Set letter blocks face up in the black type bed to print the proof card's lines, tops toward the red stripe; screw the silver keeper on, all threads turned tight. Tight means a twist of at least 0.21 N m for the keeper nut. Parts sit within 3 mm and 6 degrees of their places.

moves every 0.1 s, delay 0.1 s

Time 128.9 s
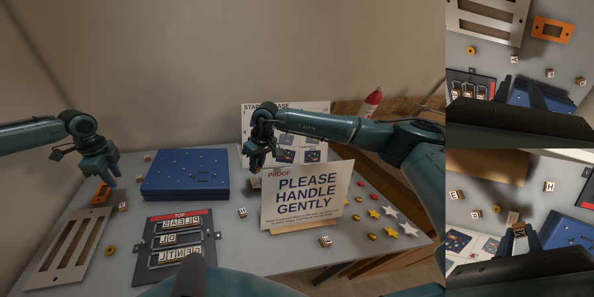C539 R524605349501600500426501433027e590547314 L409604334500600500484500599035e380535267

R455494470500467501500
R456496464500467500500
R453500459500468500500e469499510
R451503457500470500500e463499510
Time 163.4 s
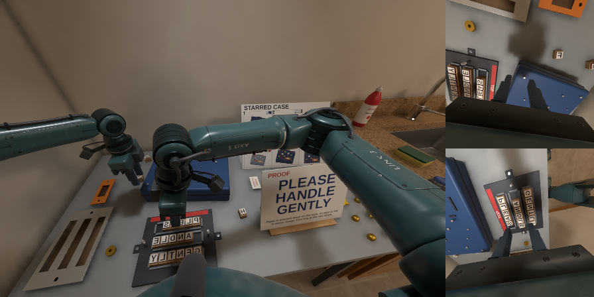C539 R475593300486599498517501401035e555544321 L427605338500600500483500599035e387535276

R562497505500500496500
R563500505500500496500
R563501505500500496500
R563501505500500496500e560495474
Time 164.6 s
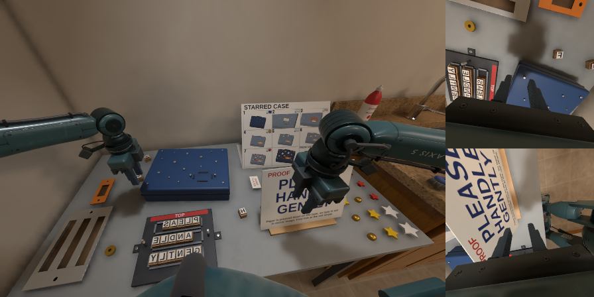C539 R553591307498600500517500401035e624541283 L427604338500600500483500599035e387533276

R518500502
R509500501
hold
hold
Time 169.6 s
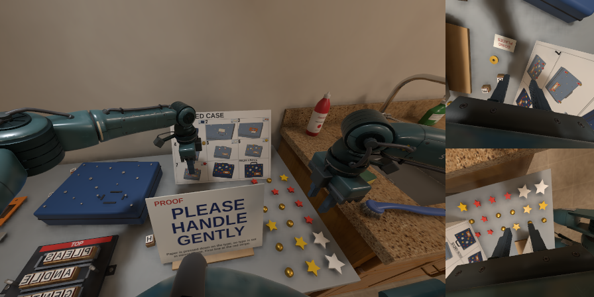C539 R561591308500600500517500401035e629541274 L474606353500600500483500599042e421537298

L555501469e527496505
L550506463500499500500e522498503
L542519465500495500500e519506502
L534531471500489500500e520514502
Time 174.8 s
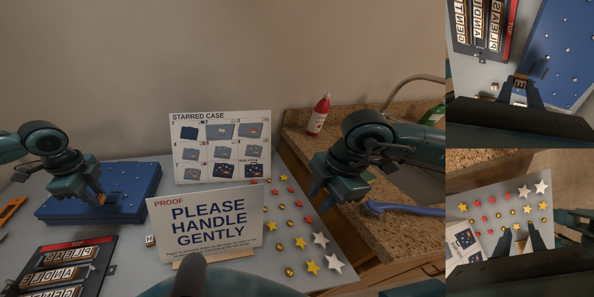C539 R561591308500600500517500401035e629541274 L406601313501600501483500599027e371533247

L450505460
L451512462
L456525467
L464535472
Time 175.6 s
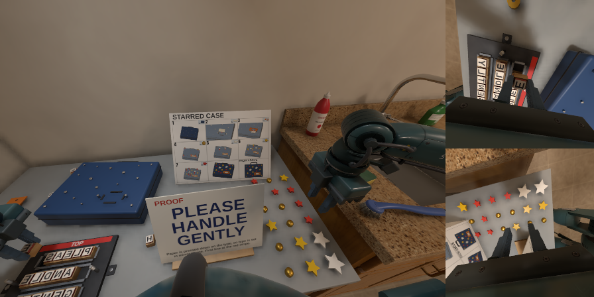C539 R561591308500600500517500401035e629541274 L373620286500600500484500599027e367543215

L500509500
L500503500
hold
hold
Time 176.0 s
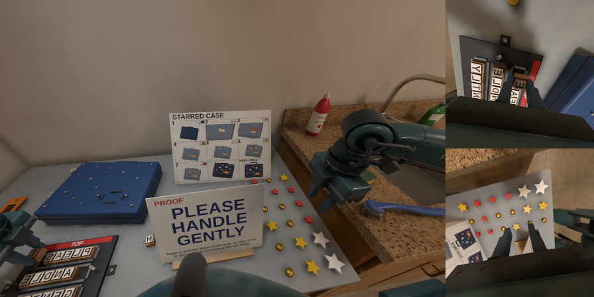C539 R561591308500600500517500401035e629541274 L373624286500600500484500599027e367543216

L500500500
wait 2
L499504498
L499508497500500501500
L499511497
L500511499
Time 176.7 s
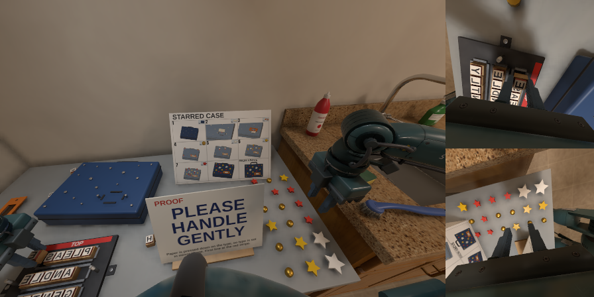C539 R561591308500600500517500401035e629541274 L373626285499600500484500599027e367543215

L501509500
L501507501
L501506501
L501506500
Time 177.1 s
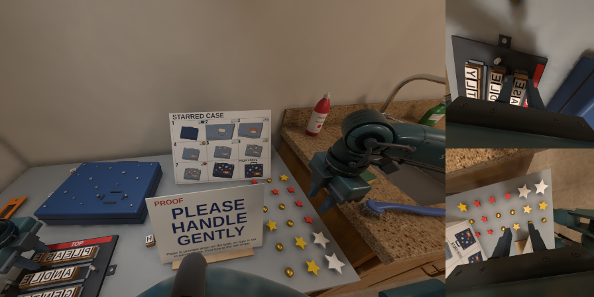C539 R561591308500600500517500401035e629541274 L373630285499600500484500599027e367543217

L500506500
L500505500
hold
hold
L500502500500500500510
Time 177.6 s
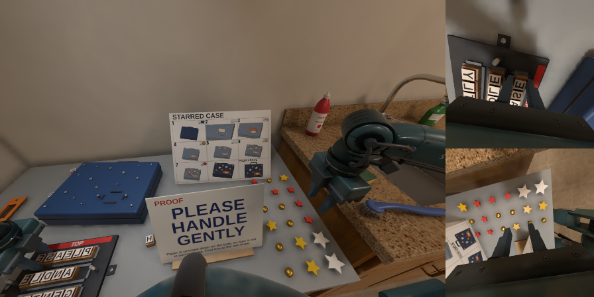C539 R561591308500600500517500401035e628541274 L373632285499600500484500599027e367543218

L500502500500500500508
hold
hold
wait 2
L501487500
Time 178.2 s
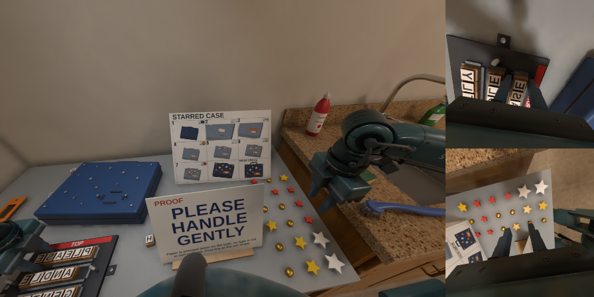C539 R561591308500600500517500401035e629541274 L373632285499600500484500599035e367543218

L505476501500500499500
L523474504500499498500
L542479508500497497507
L554486511500497496500
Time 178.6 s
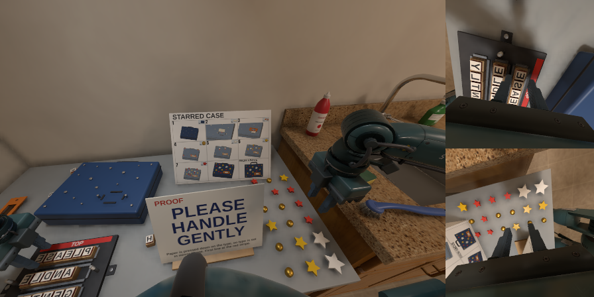C539 R561591308500600500517500401035e629541274 L378625286500600500483500599035e367543216

Re500500501 L558493512501496495500e499494527
L559497512501496494500e500494532
L560498513501496493500e502495535
Re500500501 L560500512501495493500e505496539
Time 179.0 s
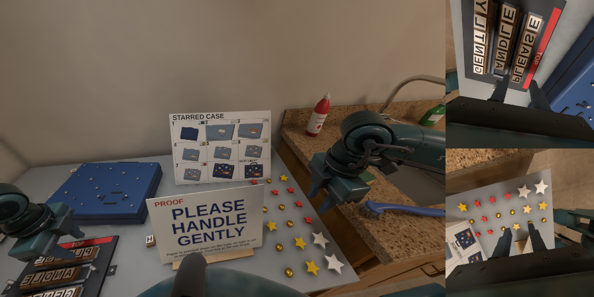C539 R561592308500600500517500401035e629542274 L402621291507600502477500597042e367541227

L559501512501495494500e507496541
L556502512502496495500e511497544
L553504510501497495500e513501542
L545507509501498496500e513503537
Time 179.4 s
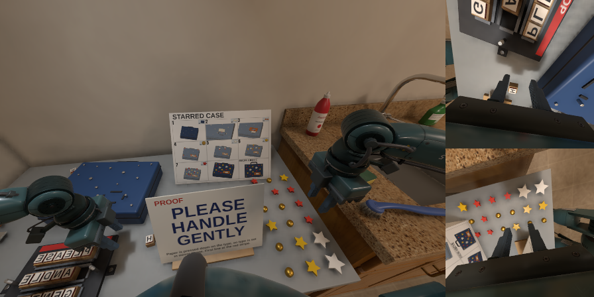C539 R561591308500600500517500401035e629542274 L427621297515599505471500596042e370539245

L533509507501498497500
L519510505
L507512502
L501508500
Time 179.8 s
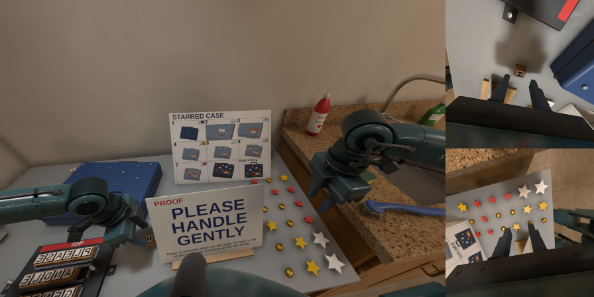C539 R561591308500600500517500401035e628542274 L442624301519598506468500595042e375541258

L500503500
hold
hold
hold
L500505500500501500500
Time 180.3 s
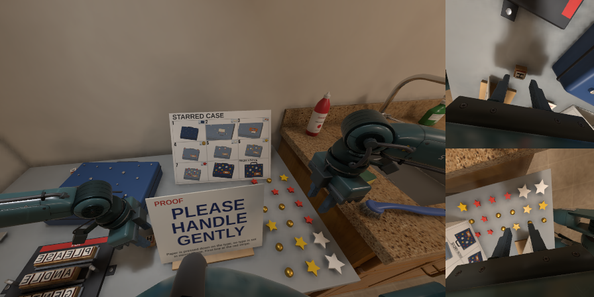C539 R561591308500600500517500401035e629542274 L443627301519598506468500595042e375542259

L500510500500502500500
L500513500
L500514500
L500512500
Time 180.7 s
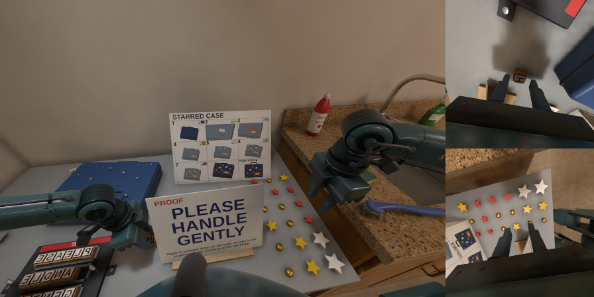C539 R561591308500600500517500401035e629542274 L443631301519598506470500595042e376544260

L500509500
L500505500
L500502500
hold
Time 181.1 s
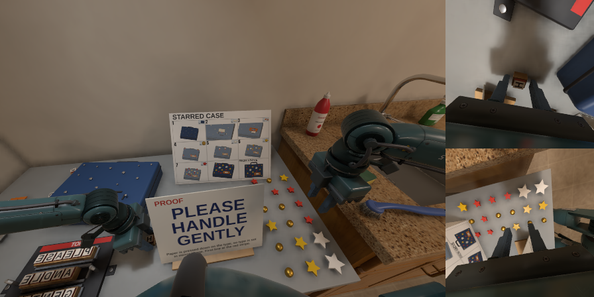C539 R561591308500600500517500401035e629542274 L443634301519598506470500595042e377546261

L500500500500500500460
L500500500500500500460
L500500500500500500461
hold
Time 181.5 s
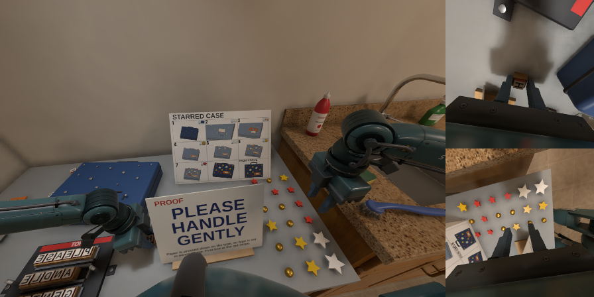C539 R561591308500600500517500401035e629542274 L443634301519598506470500595027e377546261

hold
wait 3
L500487499500498500500
L498473499500493500500
L493468497500477500500e491486484
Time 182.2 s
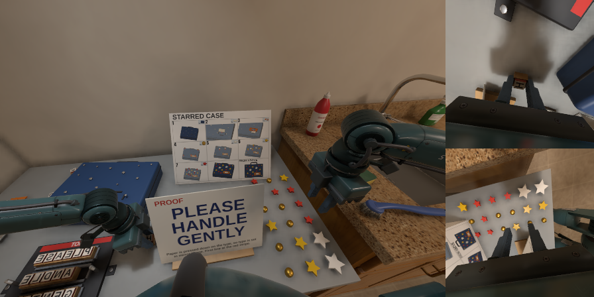C539 R561591308500600500517500401035e629542274 L443631300519598507467500595027e375544259

L487471495499460500500
L481478492499451500500
L478485490500449500500
L478492490500449500500
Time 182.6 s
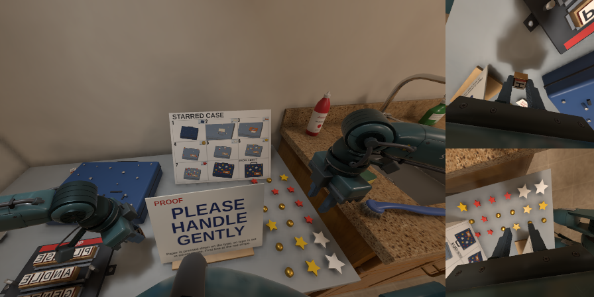C539 R561591308500600500517500401035e629542274 L438620298514598515426500567027e372541251

L478495490499448500500e495501484
L477497489499448500500e496500486
L477499488500448500500e497500488
L478500487500448500500
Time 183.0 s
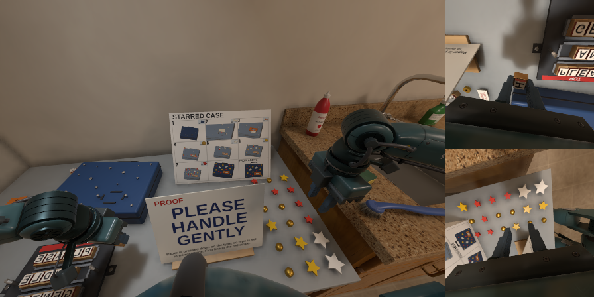C539 R561591308500600500517500401035e629541274 L427617293497598520401500486027e369541241

L478500487499449500500
L478501487499449500500
L477501486500448500500
L476503485500449500500
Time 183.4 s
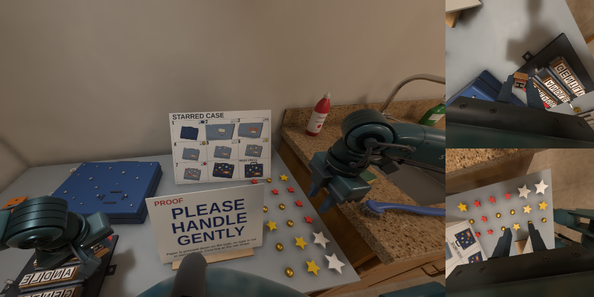C539 R561591308500600500517500401035e629542274 L418617288485598513432500427027e368543238

L476504485500452500500
L478507486500459500500
L482509488500467500500
L489511492500480500500
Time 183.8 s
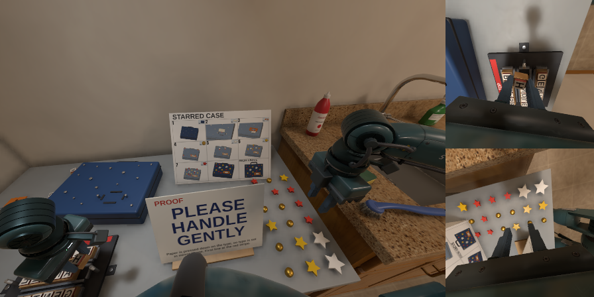C539 R561591308500600500517500401035e629542274 L408619281480598501496500400027e367544231

L496512496500491500500e500499502
L499508499500497500500
L500503501500499500500
hold
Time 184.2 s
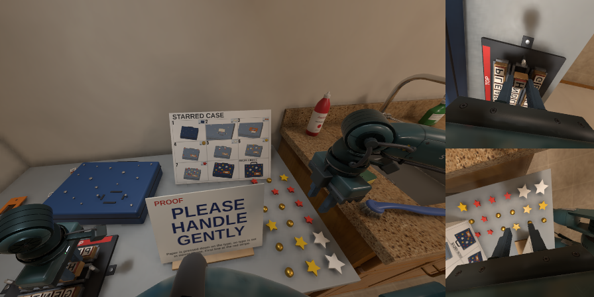C539 R561591308500600500517500401035e629542274 L405623279480598497516500401027e367544230

hold
hold
L501503500
L501508500499500500500
L500511500
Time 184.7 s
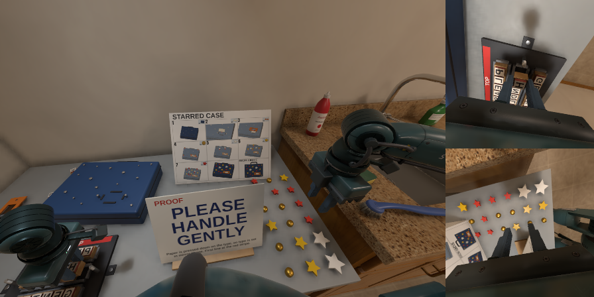C539 R561591308500600500517500401035e629542274 L405624279480598497516500401027e367544230

L500511500
L499509500
L499507500
L499506500
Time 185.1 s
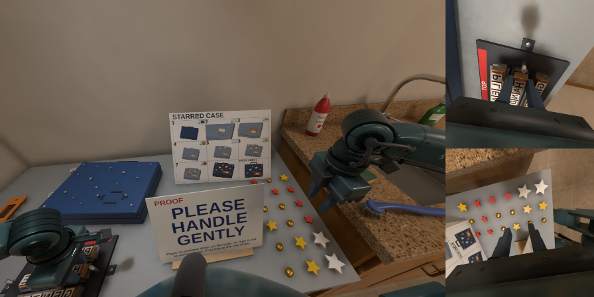C539 R561591308500600500517500401035e629542274 L405628279480598496516499401027e367545232

L500506500
L500507500
L501506501
hold
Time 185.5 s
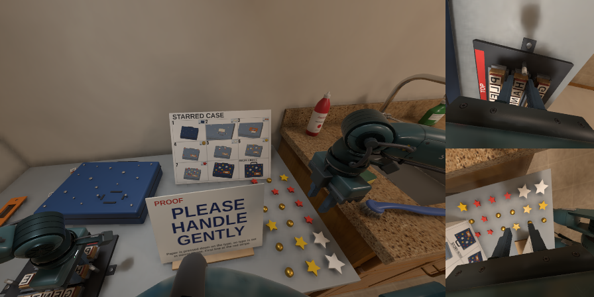C539 R561591308500600500517500401035e629542274 L405631279480598496516499401027e368546233

hold
hold
L501502500500500499510
L501502500500500499508
L500502500
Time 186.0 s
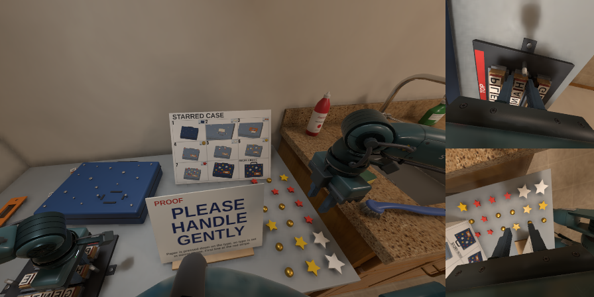C539 R561591308500600500517500401035e629542274 L405631279480598496516499401034e368546234

hold
hold
hold
L499487500
L494475500500503500500
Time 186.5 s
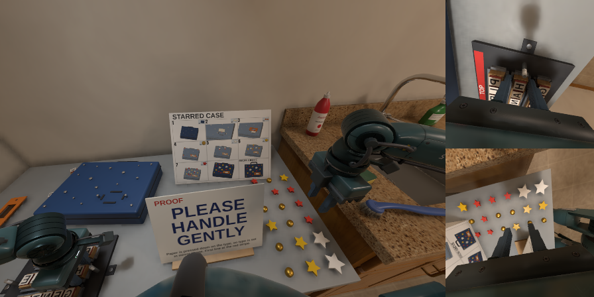C539 R561591308500600500517500401035e629542274 L405631279480598496516499401035e367545232

L475475500501509499500
L456481499501516498540
L445488499500522497540
L442493499499526497540
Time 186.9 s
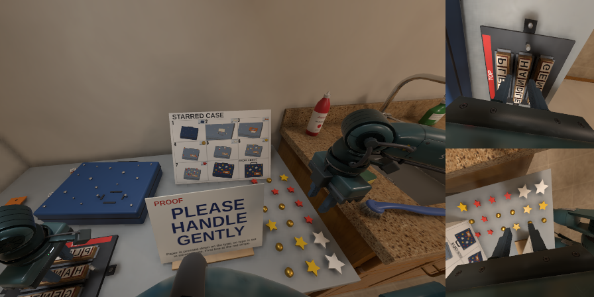C539 R561591308500600500517500401035e629542274 L392621278482598500499500400042e367543214

L441496500500529497533
L442498500500531497500
L443500499499532497500
L443500499498533497500
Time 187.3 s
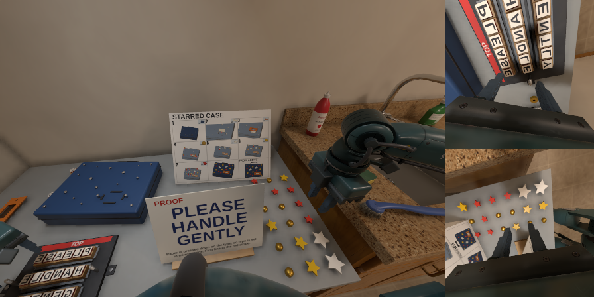C539 R561591308500600500517500401035e629542274 L369620278488599505462500407073e369542204

L443500499497533497500
L443501499497533498500
L443501499498532499500
L442502498498530499500
